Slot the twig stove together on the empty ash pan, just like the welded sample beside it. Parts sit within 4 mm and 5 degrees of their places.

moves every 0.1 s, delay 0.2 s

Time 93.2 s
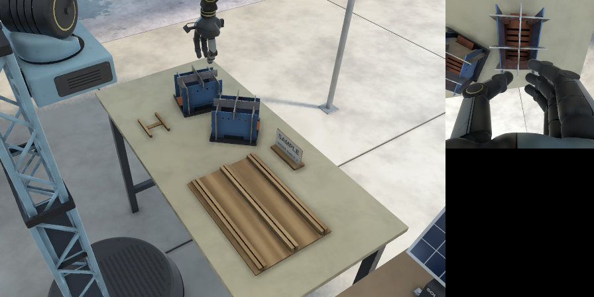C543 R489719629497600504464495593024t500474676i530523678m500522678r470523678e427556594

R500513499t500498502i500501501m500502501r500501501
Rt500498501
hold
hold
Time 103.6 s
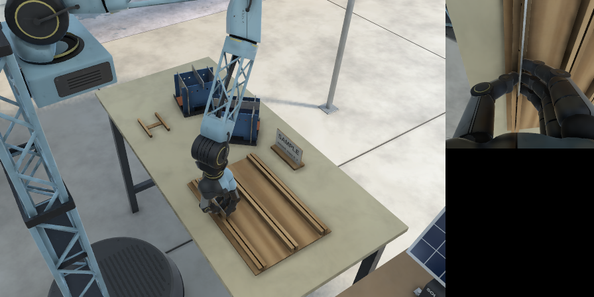C543 R503764464509599509584488553000t500488675i530509677m500508678r470508677e518594511

R500499500t500505498i500498499m500496498r500498499
R500498500t500499500i500501500m500501500r500501500
hold
Rt500500499i500501500r500501500
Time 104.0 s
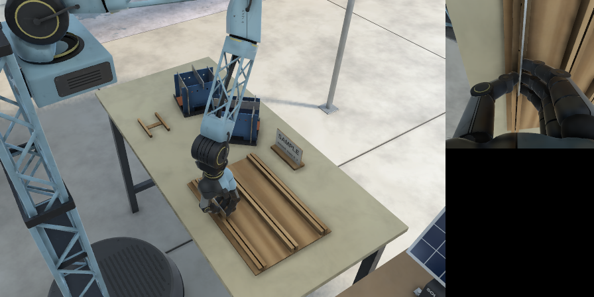C543 R503763465509599509584488553000t500487675i530509677m500508678r470508677e518594511

R500498500t500500499m500501500
R500490500t500497500i500503500m500503500r500503500
R500478501t500492500i500507500m500510499r500508500
R499463505t500489500i500509500m500511499r500511500
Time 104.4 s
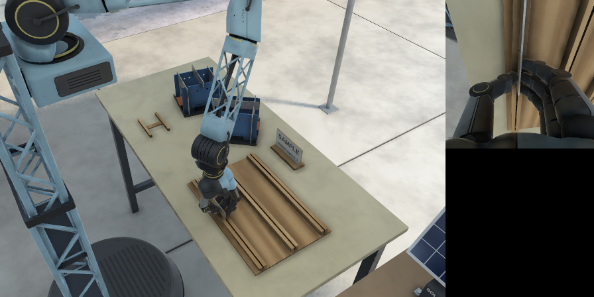C543 R503763465509599509584488553001t500485675i530511678m500510679r470510678e518593510

R498452512t500493501i500508501m500509500e489449509
R496450525e483445520
R494453538500501501500
R493459549499502501500i500501500
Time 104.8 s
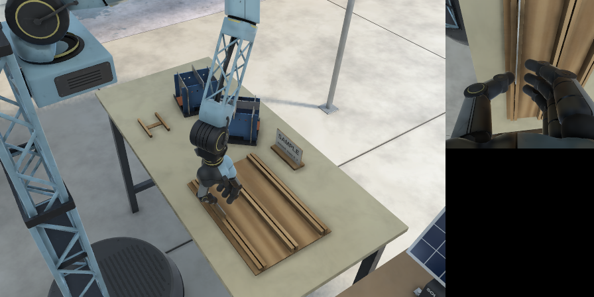C543 R502749467509599509584487553020t500477675i530519678m500520678r470519678e516578512

R492465554499502501500
R491472558499502501500e468459536
R491478560499502501500e467465535
R490484562500502501500e468472534
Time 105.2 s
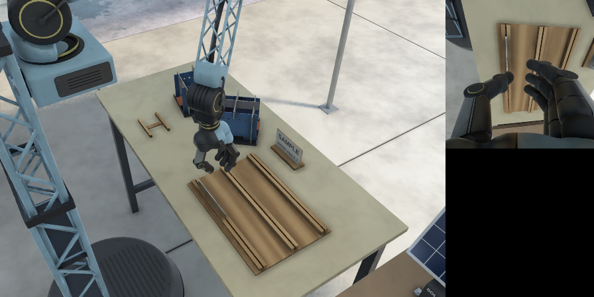C543 R499731486509599508585488551022t500476676i530521678m500522678r470521678e505556525

R490487563500503501500e468476532
R490491563e469480530
R490493563499502501500e470484527
R490496564499502501500e473487525
